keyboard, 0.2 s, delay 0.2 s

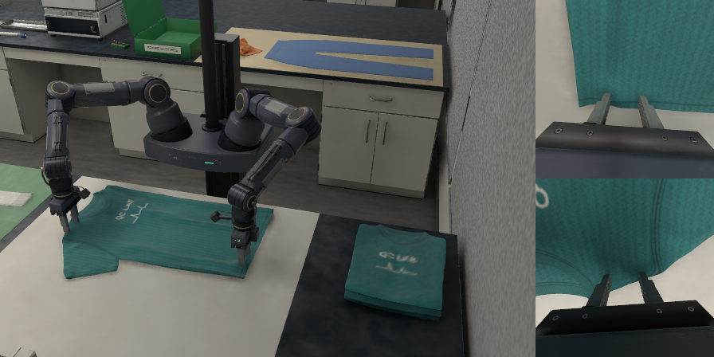R -660 1099 1458, 0 100 0, -25 0 -97, 45. L -68 1100 1297, 1 100 1, 26 -1 96, 45. Base. Camera 1128, 0 53 85, 100 0 0

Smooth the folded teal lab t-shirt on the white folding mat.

R> d5 f2 L> f2 w1
